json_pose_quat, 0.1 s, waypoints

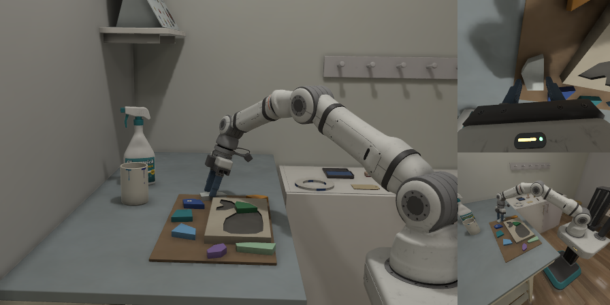R 598 -518 36, 30 12 -95, -39 92 0, 50. Base. Camera 405 1017 509, 8 -97 -22, -100 -9 1
{"arm": {"position": [0.598, -0.518, 0.036], "rotation": [0.162, -0.198, 0.966, 0.031], "gripper": 0.050}, "base": [0.000, 0.000, 0.000]}

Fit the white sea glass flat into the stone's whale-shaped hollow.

{"arm": {"rotation": [0.158, -0.197, 0.967, 0.034], "gripper": 0.037}, "base": [-0.001, 0.000, 0.000]}
